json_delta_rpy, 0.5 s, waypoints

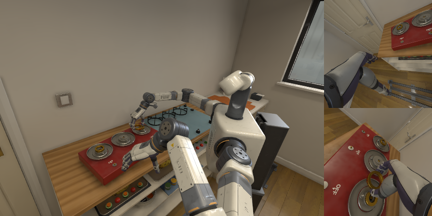R 607 -199 138, -1 0 -100, 59 81 -1, 57, tips 15 11 124, 24 83 125, 7 82 125, -10 43 56, -22 42 51. L 400 301 291, 0 0 -100, -100 0 0, 96, tips 15 12 123, 21 -106 124, 4 -106 125, -13 -107 122, -28 -104 102. Base. Camera 255 729 754, 18 -89 -42, -97 -22 6

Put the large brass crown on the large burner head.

{"right": {"position": {"x": 61.1, "y": 88.6, "z": 0.5}, "rotation": {"roll": 0.3, "pitch": -0.1, "yaw": 8.3}, "grip": 0.44, "thumb": {"thumb_x": 0.9, "thumb_y": 17.2, "thumb_z": -2.0}, "index": {"index_x": -1.1, "index_y": -9.5, "index_z": -0.8}, "middle": {"middle_x": 0.2, "middle_y": -8.0, "middle_z": -1.7}, "ring": {"ring_x": -0.2, "ring_y": -0.7, "ring_z": 0.3}, "little": {"little_x": 0.3, "little_y": 0.0, "little_z": 0.1}}, "left": {"position": {"x": -0.3, "y": 0.1, "z": 0.0}, "rotation": {"roll": -0.1, "pitch": 0.0, "yaw": 0.0}}, "base": {"forward": 0.1, "left": 0.1, "turn_left": 0.0}}
